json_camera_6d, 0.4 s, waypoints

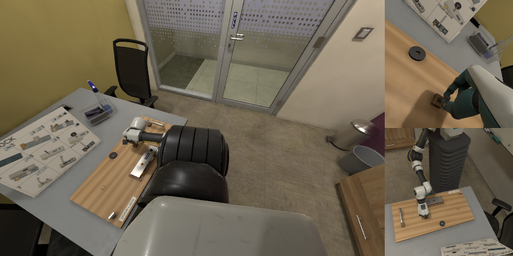R -383 89 858, 0 63 78, -93 -29 23, 0, tips 15 37 124, 16 55 125, 6 44 66, -10 41 58, -22 41 53. Base. Head -83 51. Camera 796, 0 -63 -78
{"arm": {"position": [-0.383, 0.089, 0.858], "rotation": [-0.370, 0.722, -0.585, -0.929, -0.290, 0.230], "gripper": 0.000, "thumb": [0.015, 0.037, 0.124], "index": [0.016, 0.055, 0.125], "middle": [0.006, 0.044, 0.066], "ring": [-0.010, 0.041, 0.058], "little": [-0.022, 0.041, 0.053]}, "base": [0.000, 0.000, 0.000], "head": [-1.452, 0.886]}

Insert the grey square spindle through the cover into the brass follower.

{"arm": {"position": [-0.383, 0.077, 0.843], "rotation": [-0.370, 0.722, -0.584, -0.929, -0.289, 0.231], "gripper": 0.000, "thumb": [0.016, 0.048, 0.120], "index": [0.018, 0.044, 0.120], "middle": [0.006, 0.045, 0.063], "ring": [-0.011, 0.042, 0.056], "little": [-0.022, 0.042, 0.051]}, "base": [0.000, 0.000, 0.000], "head": [-1.451, 0.886]}
